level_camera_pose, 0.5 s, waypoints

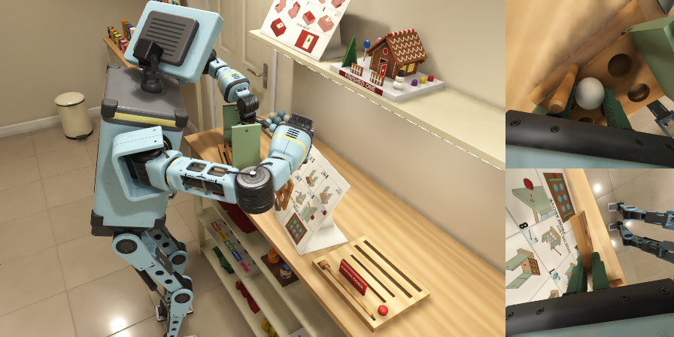R 118 783 1051, -16 98 7, -94 -13 -31, 9. L -11 913 1450, 0 100 1, -62 0 -78, 43. Base. Camera 999, 1 58 81, 100 -1 0
R529696513484598507406487469009 L497728613500600501438500422043 B500500500

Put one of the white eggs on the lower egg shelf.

R530696513484598507406487469000 L497729612500600501437500422057
